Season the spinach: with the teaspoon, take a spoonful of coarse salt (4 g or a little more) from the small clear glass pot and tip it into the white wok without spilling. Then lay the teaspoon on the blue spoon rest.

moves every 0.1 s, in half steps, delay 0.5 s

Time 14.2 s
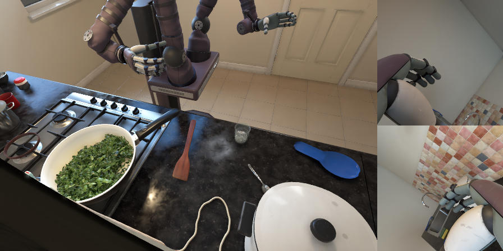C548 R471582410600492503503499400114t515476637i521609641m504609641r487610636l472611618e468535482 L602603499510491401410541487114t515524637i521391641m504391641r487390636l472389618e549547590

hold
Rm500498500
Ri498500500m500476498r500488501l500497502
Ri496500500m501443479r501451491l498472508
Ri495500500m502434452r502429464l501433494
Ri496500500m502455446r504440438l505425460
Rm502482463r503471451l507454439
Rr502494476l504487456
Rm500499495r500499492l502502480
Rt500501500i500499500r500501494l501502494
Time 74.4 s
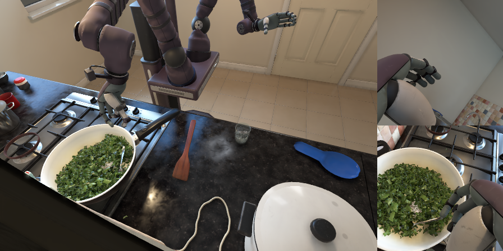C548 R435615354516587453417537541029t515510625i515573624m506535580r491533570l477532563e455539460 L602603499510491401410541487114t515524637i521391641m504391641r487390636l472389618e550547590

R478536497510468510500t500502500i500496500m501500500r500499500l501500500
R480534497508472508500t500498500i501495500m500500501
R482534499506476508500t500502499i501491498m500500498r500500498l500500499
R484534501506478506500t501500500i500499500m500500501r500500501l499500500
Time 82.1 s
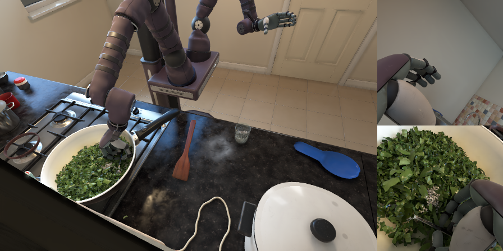C548 R426657350522596480402521497000t516532621i517550623m507535579r491532570l478532563e461547437 L602603498510491401410541487114t515524637i521391641m504391641r487390636l472389618e550547590

Rt501504499
Rt500505499
hold
hold
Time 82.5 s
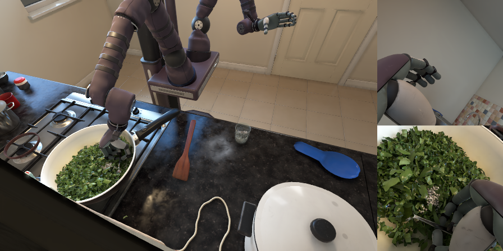C548 R426657350522596480402521497000t517534622i518544624m507535579r491532570l478532563e461547437 L602603498510491401410541487114t515524637i521391641m504391641r487390636l472389618e550547590

Rt501505499
hold
hold
hold
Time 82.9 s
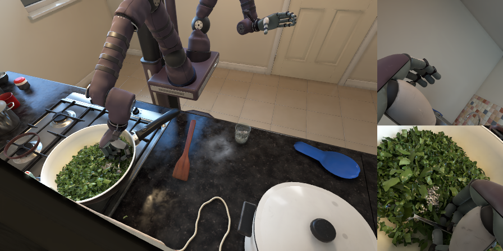C548 R426657350522596480402521497000t517535623i518545625m507535579r491532570l478532563e461547437 L602603498510491401410541487114t515524637i521391641m504391641r487390636l472389618e550547590

hold
Rt501500498
Rt500503497i501494496m500500499r500500499l500500499
Rt501505496i502492494m500500496r500500496l500500497
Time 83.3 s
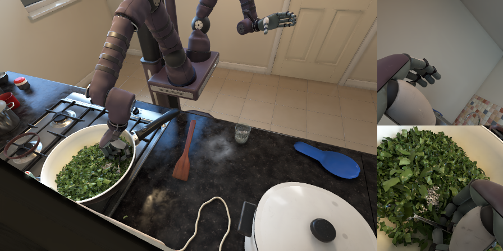C548 R426657350522596480402521497000t517535623i517546625m507535579r491532570l478532563e461547437 L602603498510491401410541487114t515524637i521391641m504391641r487390636l472389618e550547590

hold
Ri501493496m500500496r500500496l500501497
Rm500500496r500501496l500501497
Rm500500496l500501497
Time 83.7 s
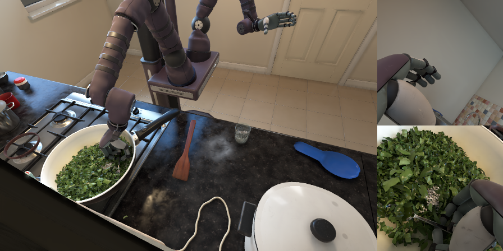C548 R426657350522596480402521497000t517534623i518545625m507535579r491532570l478532563e461547437 L602603498510491401410541487114t515524637i521391641m504391641r487390636l472389618e550547590

Rm500500496r500501497l500501497
Rm500500496r500501497l500501497
Rm500500496r500501497l500501497
Rm500501497r500501497l500501497
